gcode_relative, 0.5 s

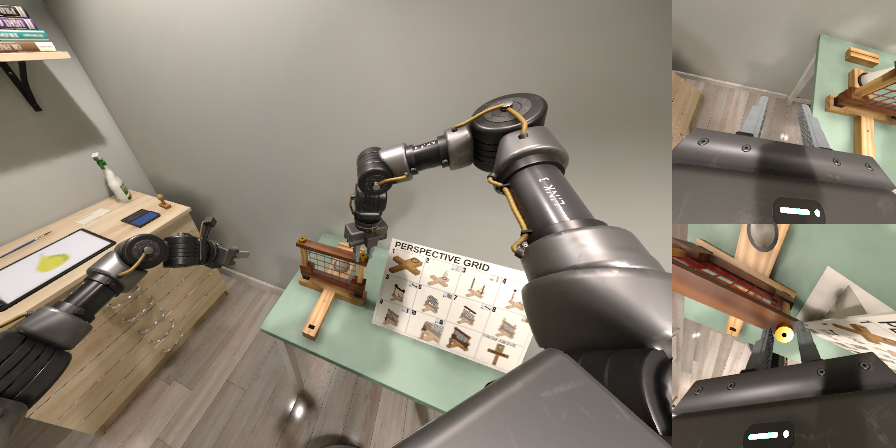R 528 -289 1018, 0 0 -100, -8 -100 0, 31. L 732 62 978, 50 -51 -70, -71 -71 0, 43. Base. Head -23 39. Camera 129 -33 1521, 71 -30 -63, -39 -92 0

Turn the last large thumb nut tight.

T1 G91 G1 X0.4 Y0.0 Z0.7 A0.0 B0.1 C59.1 S31.4
